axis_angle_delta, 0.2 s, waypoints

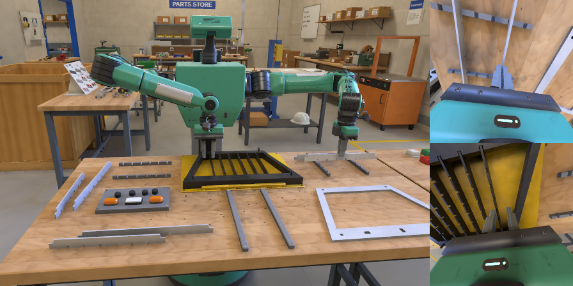R 431 -33 64, 0 0 -100, 0 -100 0, 24. L 470 498 69, 0 0 -100, 100 0 0, 3. Base. Camera 1516 -127 509, -93 10 -34, 11 99 1

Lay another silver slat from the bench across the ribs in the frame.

right position: 0.9 -4.4 1.1; rotation: -0.01 0.11 -0.99 0.6
left position: -0.4 -4.0 1.9; rotation: 0.30 0.95 -0.06 0.2; gripper: 0.0
base: 0.0 0.0 0.0
